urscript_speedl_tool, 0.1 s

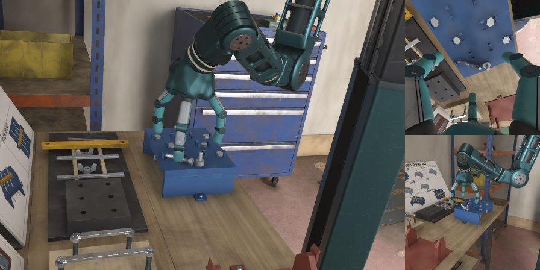R 8 329 729, 0 100 0, 80 0 -60, 123, tips 0 -70 153, 60 35 153, -60 35 153. Base. Camera 442, 5 40 92, 99 -13 0

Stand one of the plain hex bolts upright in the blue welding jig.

speedl(in_tool([0.010, -0.007, 0.031, 0.00, 0.01, 0.20]), a=5)
rq_move(70)
set_thumb([0.000, 0.024, 0.001])
set_index([-0.024, -0.014, 0.000])
set_middle([0.022, -0.013, 0.000])
set_base([0.000, 0.000, 0.00])
